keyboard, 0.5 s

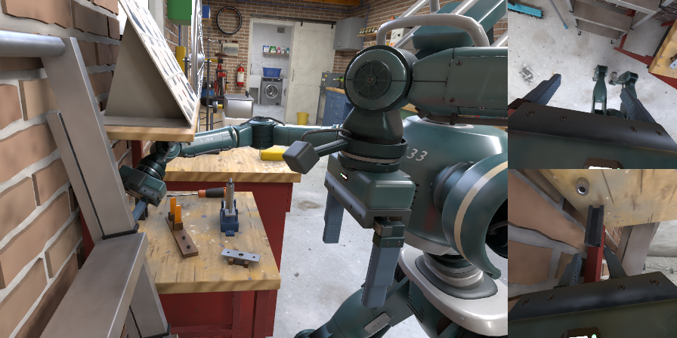R -278 348 623, -34 60 -72, 94 29 -19, 43. L 129 217 329, 0 100 0, -13 0 99, 110. Base. Camera 444, 2 32 95, 100 -6 0

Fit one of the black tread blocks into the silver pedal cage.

R> a3 f8 s1 i5 l13
